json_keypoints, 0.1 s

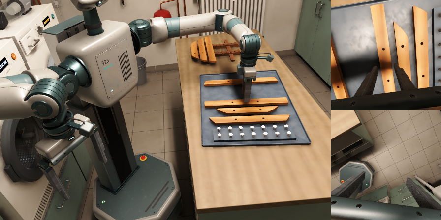R 403 -452 243, 0 0 -100, 0 -100 0, 128. L 570 328 58, -1 0 -100, 49 -87 -1, 51. Base. Camera 901 -672 791, -51 62 -60, 82 56 -12
{"right": {"points": [403.3, -451.7, 362.6, 403.0, -377.5, 242.7, 403.0, -525.5, 242.5]}, "left": {"points": [571.7, 327.6, 177.6, 587.7, 296.6, 57.4, 553.0, 358.9, 57.9]}, "base": [0.0, 0.0, 0.000]}

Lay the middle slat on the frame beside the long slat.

{"right": {"points": [402.6, -451.1, 363.0, 402.4, -377.0, 243.1, 402.5, -525.0, 242.9]}, "left": {"points": [572.1, 327.5, 175.3, 588.9, 296.2, 55.3, 554.1, 358.4, 55.3]}, "base": [0.0, 0.1, -0.001]}
